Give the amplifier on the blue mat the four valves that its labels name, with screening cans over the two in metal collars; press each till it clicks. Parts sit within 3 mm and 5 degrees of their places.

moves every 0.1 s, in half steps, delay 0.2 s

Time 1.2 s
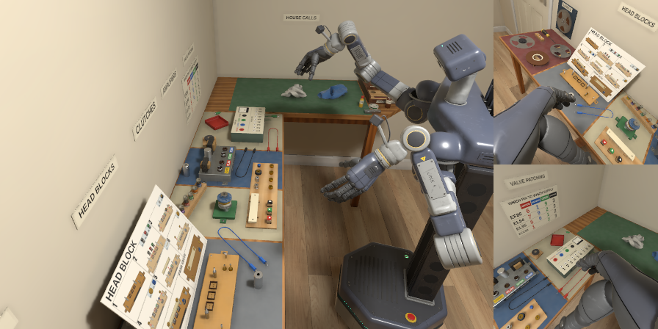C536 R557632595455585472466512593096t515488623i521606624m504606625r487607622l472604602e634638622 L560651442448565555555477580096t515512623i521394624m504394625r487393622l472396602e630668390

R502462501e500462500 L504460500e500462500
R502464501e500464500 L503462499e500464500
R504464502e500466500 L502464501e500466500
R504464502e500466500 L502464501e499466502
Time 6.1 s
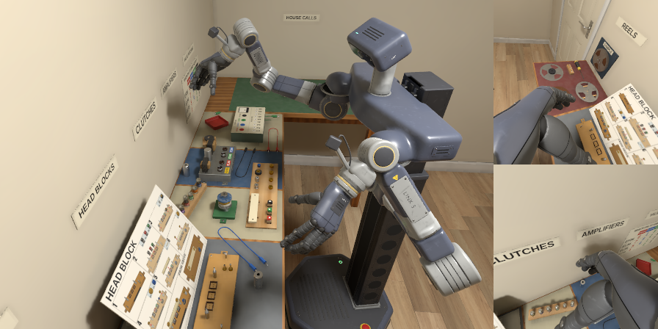C536 R458618523469585457432512572096t515488623i520606624m504596625r487602622l472603603e514629573 L520637383430565531520477595096t515512623i521394624m504394625r487393622l472396602e606653363

Ri497500500m502470456r502457449l507443460
Rm501490472l502472455
Rm500499489r501498481
Rm500499497l500502489
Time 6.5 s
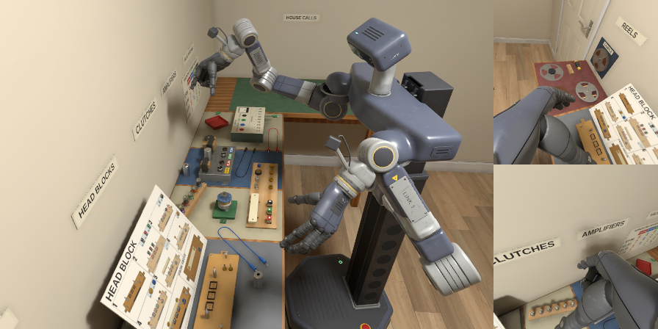C536 R458618523469585457432512572072t515488623i516605624m506545581r489540578l478538579e514629573 L520637383430565531520476595096t515512623i521394624m504394625r487393622l472396602e606653363

R501502503t500503501i500493502r500500496
R496518494502494501500t500511501i500484501e504504510
R489542485504488500500t500511501i500485501e514500525
R480566475506482500500t500512500i500490499e516506530
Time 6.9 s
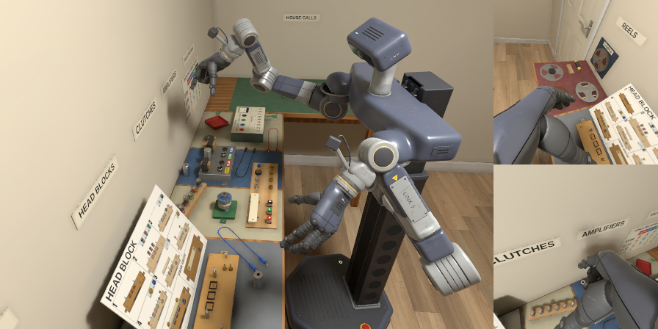C536 R458619523469585457432512572068t515489624i515601625m506544575r490540567l478539561e515630574 L520637383430565531520477595096t515512623i521394624m504394625r487393622l472396602e606653363

R476584469506478500500t500511500i500489500e513516527 L501498503
R473592465508476501500t500513500i500487500e502534512
R472596463508476501500t500513500i500487500e494550500
R473596461508474501500t500511500i500495500
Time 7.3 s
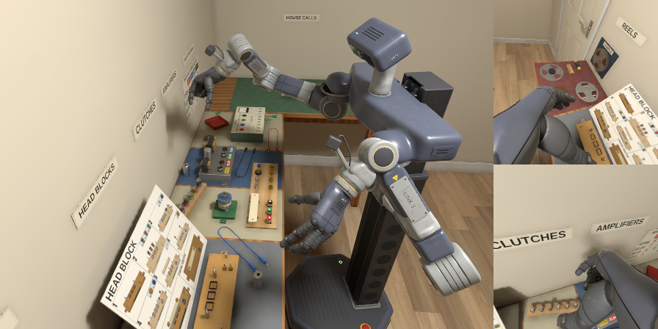C536 R453635516476587457422509562043t515505624i515583625m506543575r490540566l478539560e517633579 L520637383430565531520477595096t515512623i521394624m504394625r487393622l472396602e606653363

R472594463508474501500t500505500
R472594463508474501500t500509499i501488498m500500499r500500499l501500498
R472596463509476499500t499500500i500498500l501500499
R472596463509476499500t500501500i500499500
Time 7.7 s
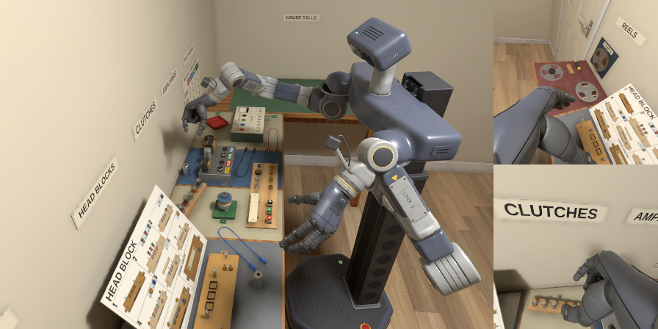C536 R446659507484590459410504544025t515518624i516572625m506543574r490540566l478539560e515646577 L520637383430565531520477595096t515512623i521394624m504394625r487393622l472396602e606653363

R472594463508476501500t502520496i502484496m500500498r500500499l500500499
R473594461507474503500t500502500i499501500m500500501r500500501l500500501
R472594463508474501500r500500501l500500501e494536472
R472594463510476502500e492530467
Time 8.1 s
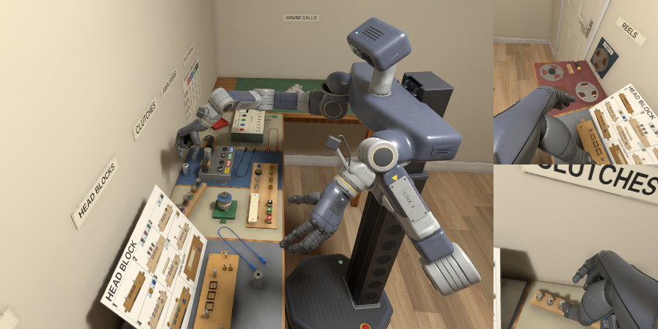C536 R440678499491592463404502529009t516529623i517562623m506543573r490540565l479539559e514656571 L520637383430565531520477595096t515512623i521394624m504394625r487393622l472396602e606653363

R472594463508476501500e492532460
R472592463508476501500e493528458
R475586466508478501500e494524457
R480566475506482502500e494518461
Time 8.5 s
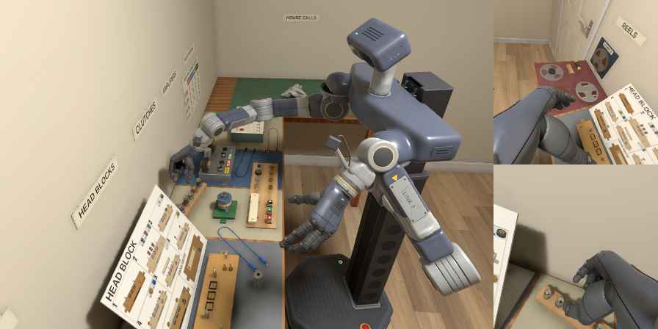C536 R434699490498595468400501510021t515522624i515572625m506543575r490540566l479539560e512663563 L520636383430565531520477595096t515512623i521394624m504394625r487393622l472396602e606653363

R485544483504488502500
R494520493
R500504500
R501498503
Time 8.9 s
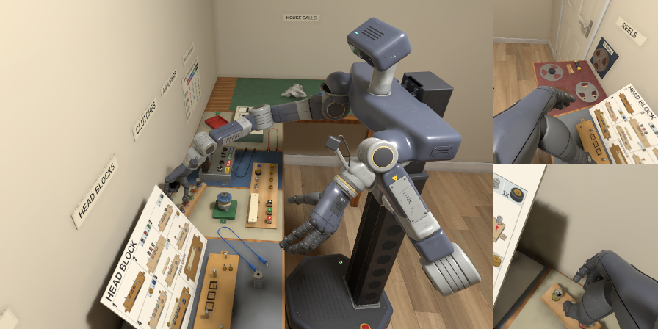C536 R430713485501596473400500497021t515521624i515572625m506543575r490540566l479539560e511666557 L520637383430565531520476595096t515512623i521394624m504394625r487393622l472396602e606653363

hold
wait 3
R503496503
hold
hold
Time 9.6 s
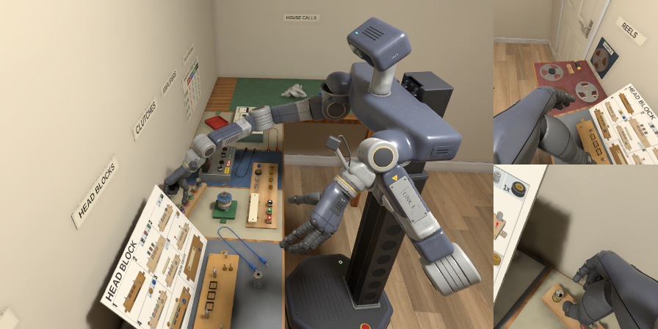C536 R430713485501596473400500498021t515521624i515572625m506543575r490540566l479539560e511666557 L520637383430565531520476595096t515512623i521394624m504394625r487393622l472396602e606653363

hold
R502522496
R497544490
R496556488
R496554490
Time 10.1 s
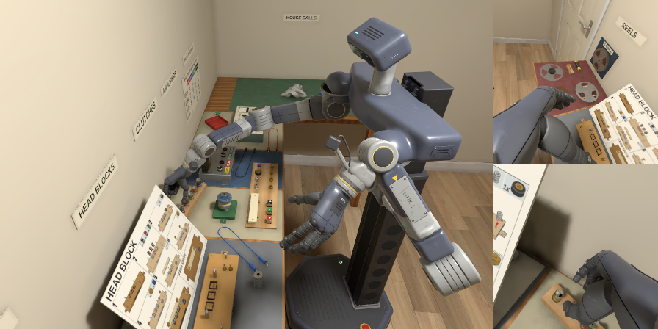C536 R430716484501596473400500498021t515521624i515572625m506543575r490540566l479539560e512668555 L520637383430565531520477595096t515512623i521394624m504394625r487393622l472396602e606653363

R499544491
R500530494
R502514496
R502502501
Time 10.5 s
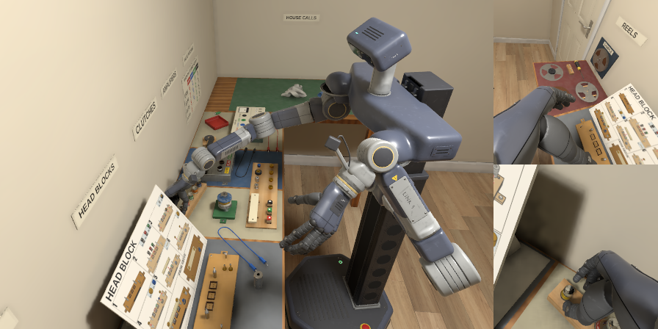C536 R428727482501596473400500498021t515521624i515572625m506543575r490540566l479539560e512672550 L520637383430565531520476595096t515512623i521394624m504394625r487393622l472396602e606653363

hold
hold
Rt500505500i500497500
Rt500512500i500489500
Rt500512500
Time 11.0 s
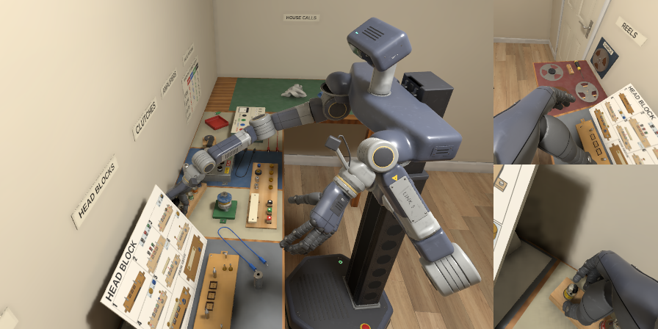C536 R428728481501596473400500498018t515524624i515570625m506543575r490540566l479539560e512672550 L520637383430565531520476595096t515512623i521394624m504394625r487393622l472396602e606653363

Rt500505500i500494500
Rt501509497i501492497m500500499r500500499l500500499
Rt503521492i504480492m500500497r500500497l500500497
Rt504531486i506470486l501500497
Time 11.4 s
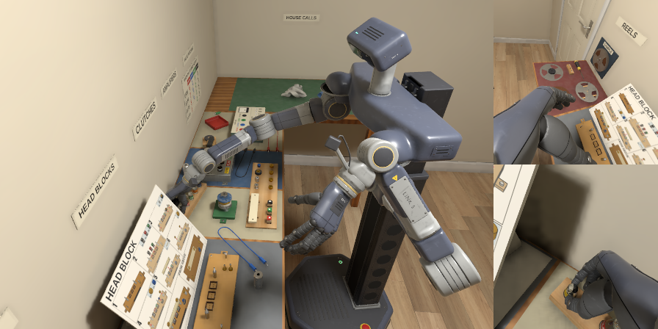C536 R428728481501596473400500498007t515531624i515563625m506543574r490540566l479539560e512672550 L520637383430565531520476595096t515512623i521394624m504394625r487393622l472396602e606653363

Rm500500497r500500497
Ri505470486m500500497r500500497l501501498
Rm500500497l501500498
Rm500500497r500500497l500500498
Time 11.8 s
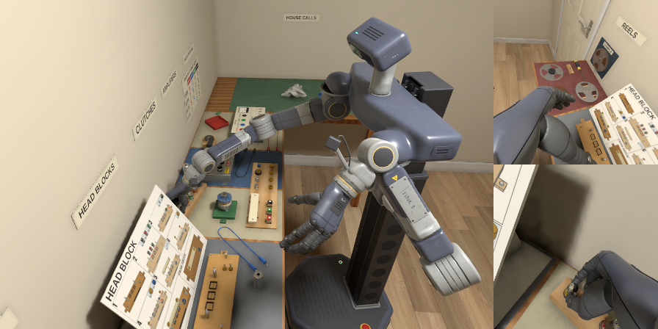C536 R428728481501596473400500498005t515534623i515562625m506544571r490540562l479540556e512672550 L520637383430565531520476595096t515512623i521394624m504394625r487393622l472396602e606653363

Rm500500497r500500497l500500498
hold
Rm500500497r500501497l500501498
R504494502
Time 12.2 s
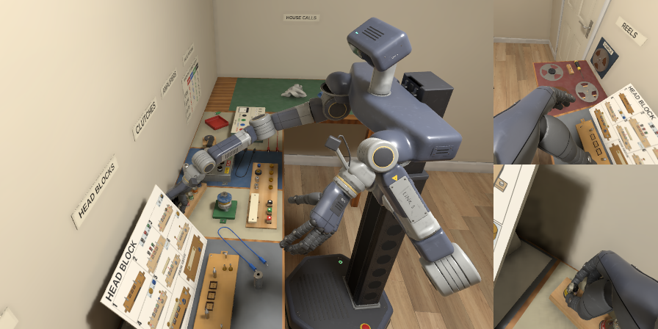C536 R428728481501596473400500498004t515534623i516562625m506544567r490540559l479540554e512672550 L520637383430565531520476595096t515512623i521394624m504394625r487393622l472396602e606653363

R504474502m500500497l500501498e495486507
R503450503e491476511
R504428510m500501498r500501499l500501499e494472521
R510418519e496470531
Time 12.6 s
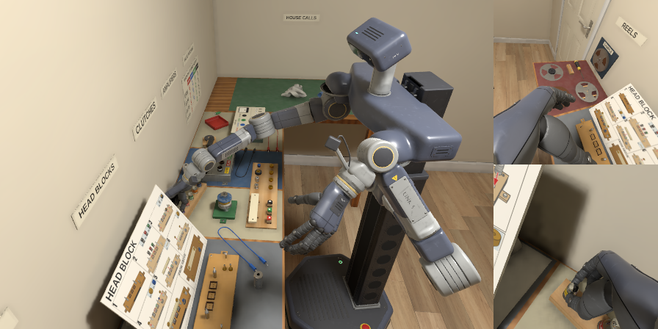C536 R429723481500596473400500498004t515534623i516562625m506544564r490541557l478541552e512669552 L520637383430565531520476595096t515512623i521394624m504394625r487393622l472396602e606653363

R521422539498502499500e502474548
R530436560500504500500r499502499
R537462580500506500500
R545488590500506500500
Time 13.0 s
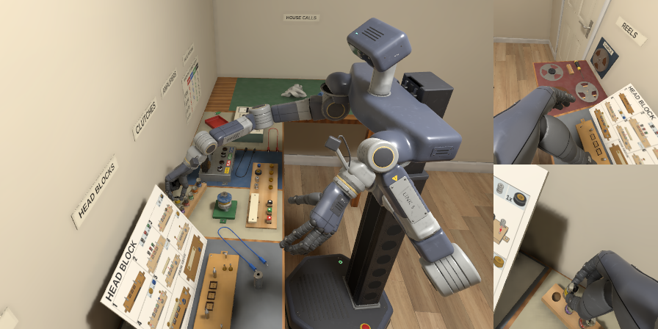C536 R433705491499596472400499500005t515534623i516562625m506545563r490542556l478542551e512664562 L520637383430565531520476595096t515512623i521394624m504394625r487393622l472396602e606653363

R548506595499506497500e547520580
R548514595499508497500e555520577
R548518595500508500500e562524571
R548518595500506500500e566524566
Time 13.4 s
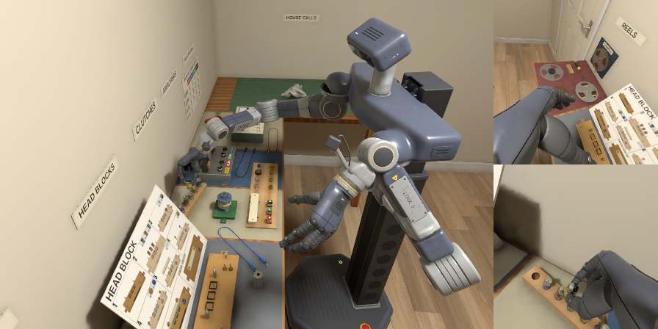C536 R442706509498596472400500505005t515534623i516562625m506545563r490543556l478542551e523668580 L520637383430565531520476595096t515512623i521394624m504394625r487393622l472396602e606653363

R547516597500506500500e567522558
R548516595501508498500e573520554
R548516595501508498500e575518548
R546516594500506500500e580516543
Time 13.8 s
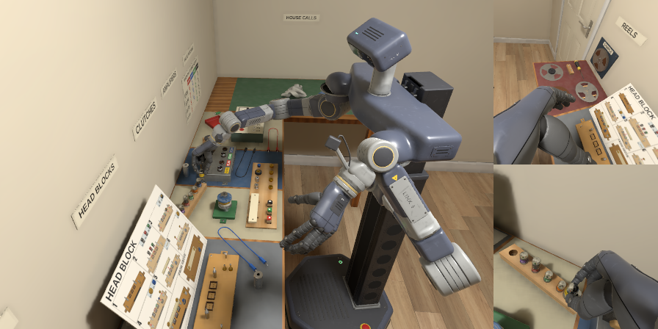C536 R452710530496596472401499511005t515534623i516562625m506545563r490543556l478542551e539674594 L520636383430565531520477595096t515512623i521394624m504394625r487393622l472396602e606653363

R545516590500506500500e579514534
R542514582501506498500e573510528
R533512563501506498500e555508518
R523508544e537504511
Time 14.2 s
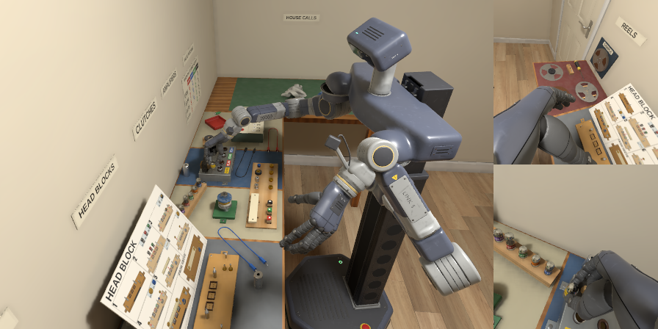C536 R462714550495596472401500516005t515534623i516562625m506545563r490543556l478542551e556677602 L520636383430565531520477595096t515512623i521394624m504394625r487393622l472396602e606653363

R511502522e519500508
R503500508
hold
hold
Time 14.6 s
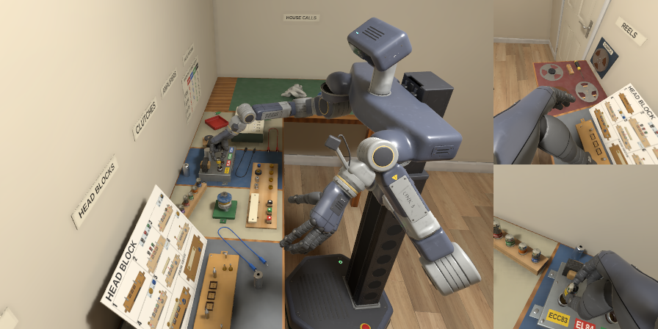C536 R464715555495596473402500517005t515534623i516562625m506545563r490543556l478542551e561678603 L520637383430565531520477595096t515512623i521394624m504394625r487393622l472396602e606653363

R505502498
R509508495499500502500
R508512497
R504512500
R502514501
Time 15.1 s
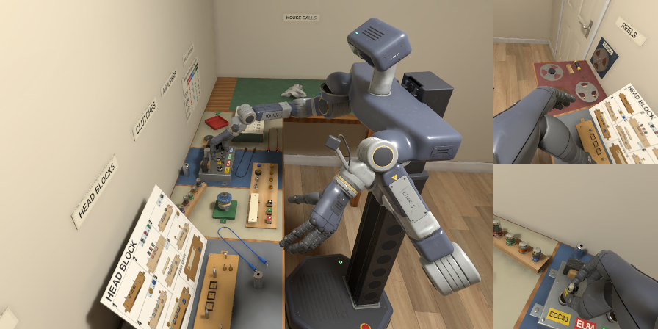C536 R465716555495596473402500517005t515534623i516562625m506545563r490543556l478542551e563679603 L520636383430565531520477595096t515512623i521394624m504394625r487393622l472396602e606653363

R502516501
R504518502
R504520500
R505524498
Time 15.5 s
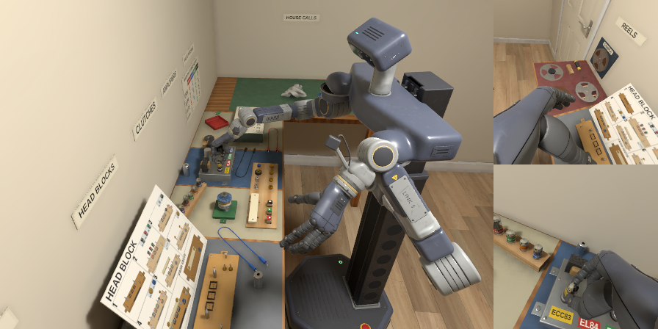C536 R465719555494596473402499517005t515534623i516562625m506545563r490543556l478542551e563681602 L520636383430565531520477595096t515512623i521394624m504394625r487393622l472396602e606653363

R504526500
R504524500
hold
R504520500502500496500
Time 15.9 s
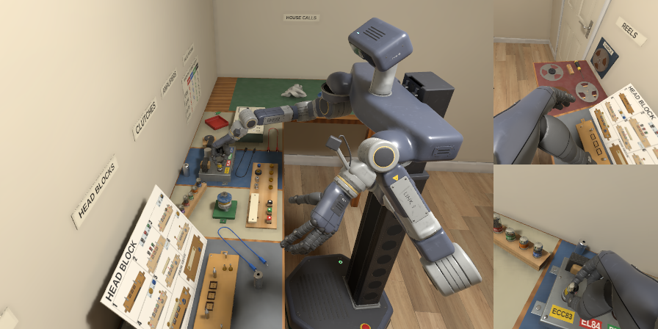C536 R465720555493596472402498518005t515534623i516562625m506545563r490543556l478542551e564682602 L521637383430565531520477595096t515512623i521394624m504394625r487393622l472396602e606653363

hold
R504518500t503522491i504476490
R503510499t501508498i501492498
R501500498t499499500i499501500e492490503
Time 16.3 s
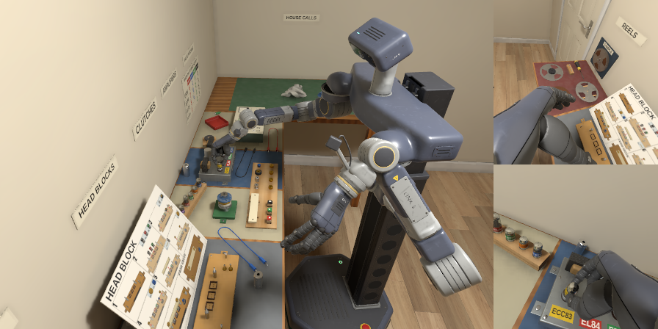C536 R466720555493596473402498518005t515534623i516562625m506545563r490543556l478542551e564682602 L521637383430565531520476595096t515512623i521394624m504394625r487393622l472396602e606653363

R501498498t499498500i499502500
R501498498t500497500i500503500
R503490499t500497500i500504500
R502480501t500486500i499511500m500499505r500498504l501498503
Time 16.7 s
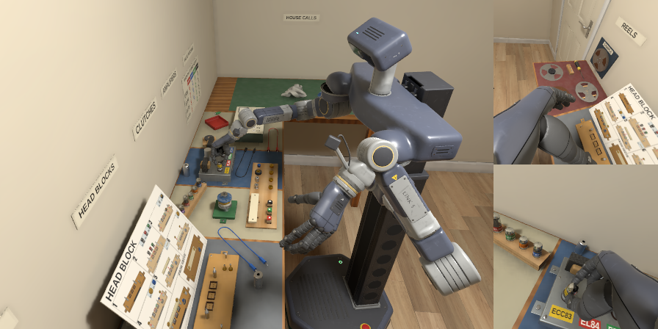C536 R465720555495596473402499518009t515531623i516565625m506545563r490543556l478542551e563680602 L520637383430565530520477595096t515512623i521394624m504394625r487393622l472396602e606653363

R503466499t500488501i499509500m500498507r500499504l500499503
R506454491m500498508r500498507l501498505
R513452464497500501500m500500506r500500504l500499503
R522462436493500501500m500501504r500500504e480496496
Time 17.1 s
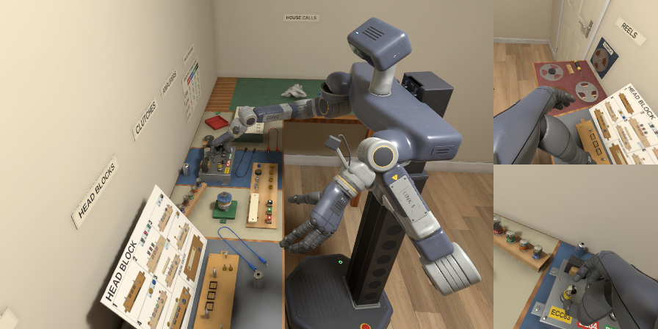C536 R466715554495596473402499518024t515520624i515575625m506543568r490542559l478541554e562678603 L520636383430565530520477595096t515512623i521394624m504394625r487393622l472396602e606653363

R528482414491500501500m500501503r500500502l500500502e479508489
R532498407491500501500r500500502e477522478
R534504401490500503500r500500502e475530470
R534506401490500503500l501500501e472530467
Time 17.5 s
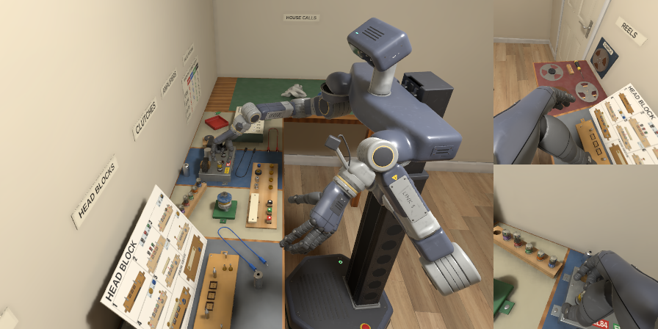C536 R470709539494595468402499518027t515518624i515575625m506543574r490541564l478540557e557680601 L520636383430565531520477595096t515512623i521394624m504394625r487393622l472396602e606653363

R533506403491500501500r500499501l501500501e468530463
R531506403491500501500e465530458
R531506403490500503500e465530453
R533506403490500503500e465530449
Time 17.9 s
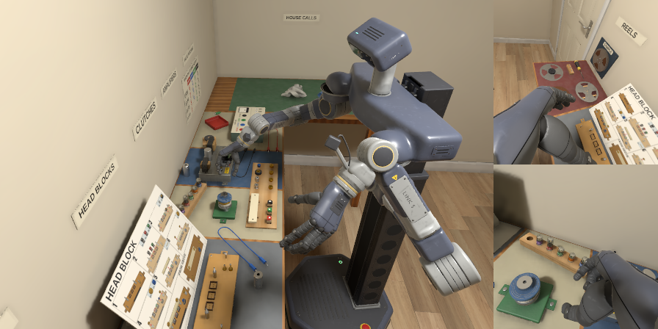C536 R477710518493592462402500518027t515518624i515576625m506543574r490541566l479539559e551686593 L520636383430565531520477595096t515512623i521394624m504394625r487393622l472396602e606653363

R533506403491500501500e464530444
R533506403491500501500e464526440
R532506405490500503500e465522438
R532506405490500503500e466520434
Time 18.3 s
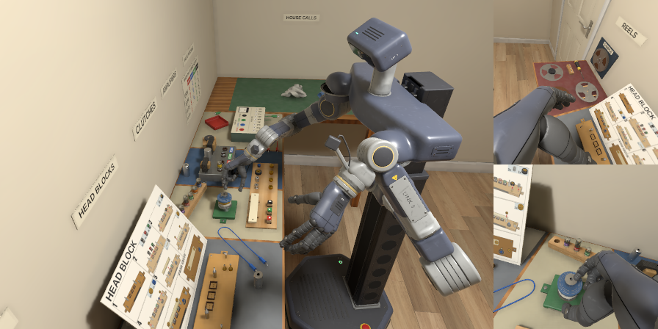C536 R484711496492589456402500518027t515518624i515576625m506543574r490540566l479540559e543693580 L520636383430565530520477595096t515512623i521394624m504394625r487393622l472396602e606653363

R533506403490500503500e469518429
R533506403491500501500e470514425
R532506405491500501500e473510424
R532506405490500503500e475506425
